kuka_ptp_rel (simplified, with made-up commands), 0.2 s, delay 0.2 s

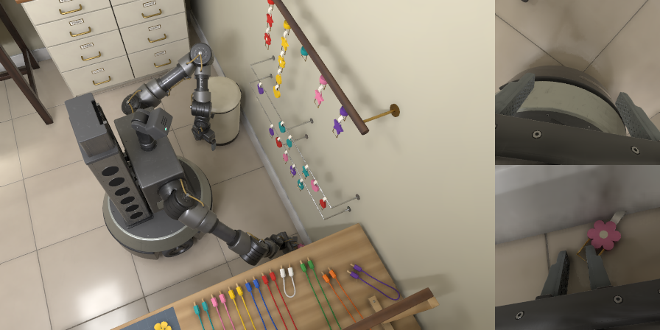R joints 51 46 -118 63 11 -19 -72, 574 -477 16, 67 -3 -74, -5 -100 0, 24. L joints 114 10 -117 141 -58 -1 -122, 331 120 357, 0 0 -100, 39 -92 0, 110. Torso joints 140. Base. Camera -8 -888 2085, 24 40 -88, 89 -45 4

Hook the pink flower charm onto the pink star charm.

R: PTP_REL {A1 0.47, A2 1.81, A3 -0.21, A4 4.34, A5 -1.77, A6 -1.98, A7 -0.37}
